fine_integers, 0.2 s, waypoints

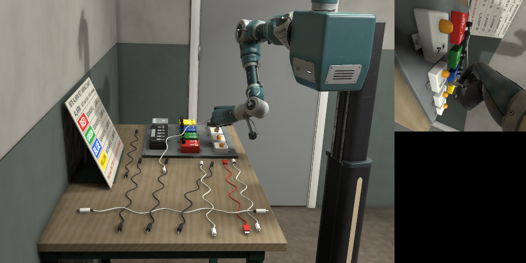R 207 -483 67, -2 -87 -50, 100 -2 0, 1, tips 18 35 106, 19 56 108, 7 45 63, -10 43 56, -22 41 51. Base. Camera 774 1261 591, -26 -92 -29, -97 26 3
20652,-48304,6733,16054,15664,-9270,51,1829,3496,10621,1865,5612,10787,657,4481,6271,-971,4318,5648,-2186,4146,5134,0,0,0

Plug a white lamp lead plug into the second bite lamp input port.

20631,-48295,6690,16066,15688,-9313,0,1829,3696,10521,1965,5314,10588,656,4379,6608,-980,4252,5808,-2071,4046,5348,-6,-2,-1
